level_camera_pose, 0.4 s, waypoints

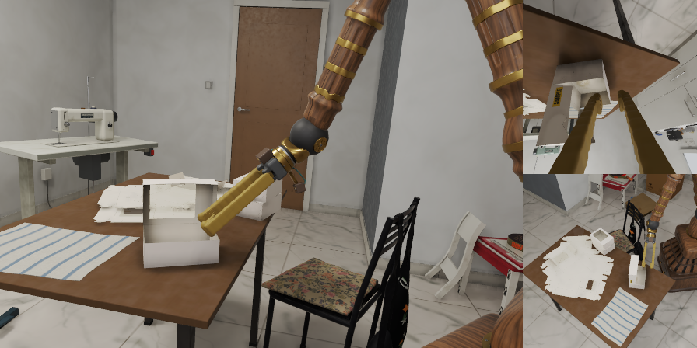R -102 302 854, -71 67 -21, 29 1 -96, 38. Camera 415, 1 20 98, 100 -7 0
R474575464429567479529501404038

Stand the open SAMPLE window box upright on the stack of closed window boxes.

R475578465429567477530500405038
